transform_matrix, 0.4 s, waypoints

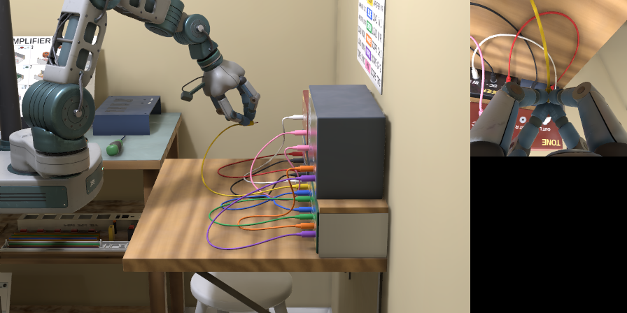R 524 184 144, 49 19 -85, 31 88 37, 5, tips 0 -14 155, 13 0 155, 0 10 153, -10 0 153. Base. Camera 567 -1697 604, -4 96 -29, 100 3 -2
matrix: -0.817 0.309 0.486 0.524 0.445 0.875 0.190 0.184 -0.367 0.372 -0.853 0.144; gripper: 0.005; thumb: 0.000 -0.014 0.155; index: 0.013 0.000 0.155; middle: 0.000 0.010 0.153; ring: -0.010 0.000 0.153
base: 0.000 0.000 0.000

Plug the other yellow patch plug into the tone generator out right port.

matrix: -0.659 0.558 0.504 0.579 0.662 0.749 0.036 0.171 -0.357 0.358 -0.863 0.154; gripper: 0.000; thumb: 0.000 -0.005 0.150; index: -0.002 0.000 0.146; middle: 0.000 0.000 0.147; ring: 0.000 0.000 0.147
base: 0.000 0.000 0.001
